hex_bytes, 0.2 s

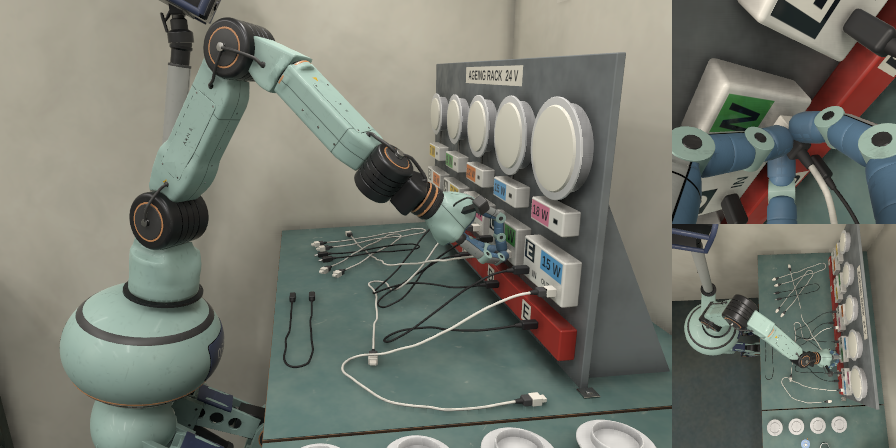R 275 309 841, 81 58 6, -58 81 -6, 3, tips 0 -3 139, 12 5 144, -12 5 144. Base. Camera 1252, -1 29 96, 100 4 0

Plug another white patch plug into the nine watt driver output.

800800800800800800ED4800800800800800800800800800800800800
